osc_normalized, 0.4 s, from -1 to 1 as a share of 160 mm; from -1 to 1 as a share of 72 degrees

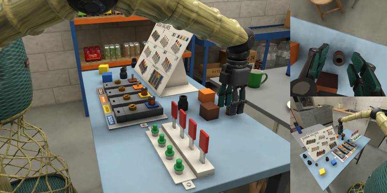R 911 -400 33, 0 0 -100, 4 -100 0, 54. Base. Camera 445 -998 405, 23 88 -42, 96 -27 -4

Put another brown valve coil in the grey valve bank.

[0.003, -0.004, -0.046, 0.000, 0.000, 0.000, 0.04, 0.000, 0.000, 0.000]
